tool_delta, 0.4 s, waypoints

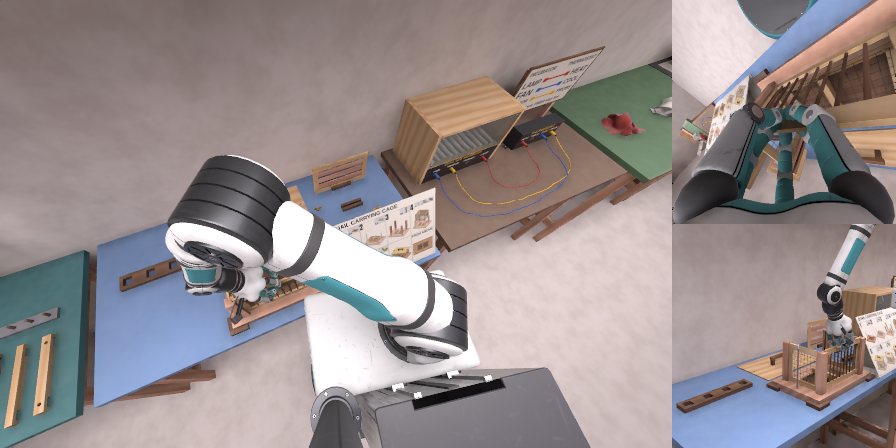R -195 809 238, 45 88 17, -37 1 93, 15, tips 0 -9 145, 11 -3 147, 9 16 147, -9 17 147, -10 -2 149. Base. Camera 1004, 0 87 50, 100 0 0

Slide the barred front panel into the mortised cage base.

R504500508500500500485t500502499i497504498m498494497r501494497l506505497 B500500500
